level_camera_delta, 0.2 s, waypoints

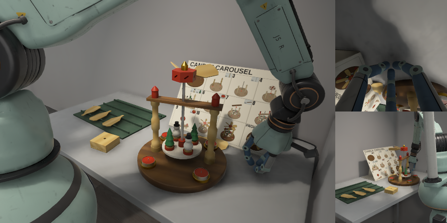R 255 374 489, -10 96 26, -91 2 -41, 8, tips 0 -12 147, 10 6 147, -10 6 147. Base. Camera 399, 0 40 92, 100 -1 0

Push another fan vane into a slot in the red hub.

R493495507490517498501t500499501i500500500m500500500 B500500500
